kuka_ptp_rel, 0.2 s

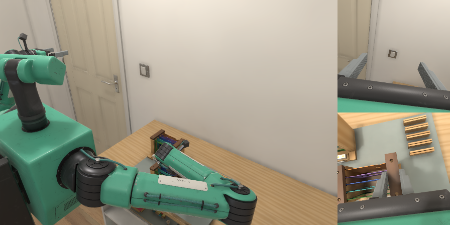R joints 76 59 -96 132 -141 75 83, 514 -234 171, 54 0 -84, -1 -100 0, 25. L joints 19 65 46 141 63 -84 -145, 419 455 627, 100 5 -7, 5 -100 5, 110. Torso joints 748. Base. Camera -220 -757 1009, 67 55 -50, 63 -78 -1

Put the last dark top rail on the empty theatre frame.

R: PTP_REL {A1 -0.64, A2 -0.10, A3 -0.21, A4 -0.22, A5 -0.84, A6 -0.29, A7 0.25}
R: GRIP(13.8)
L: PTP_REL {A1 0.05, A2 0.03, A3 0.11, A4 0.06, A5 0.10, A6 -0.10, A7 0.03}
